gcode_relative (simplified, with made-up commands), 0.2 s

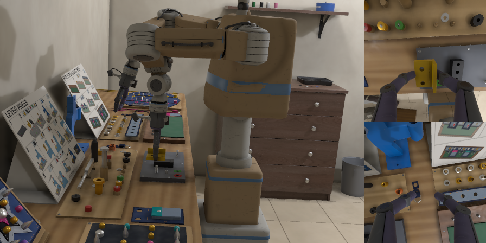R 450 -292 147, 28 -2 -96, -19 -98 -4, 38, tips 0 -28 145, 0 27 146. L 278 93 83, 0 1 -100, -1 -100 -1, 35, tips 0 26 145, 0 -26 146. Base. Camera 238 1543 562, -3 -97 -24, -100 1 5

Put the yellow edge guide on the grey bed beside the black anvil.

T1 G91 G1 X0.0 Y0.0 Z0.0 A0.0 B0.0 C0.0 S38.0
T2 G91 G1 X-9.1 Y-18.3 Z-10.1 A0.1 B-0.1 C0.4 S20.4
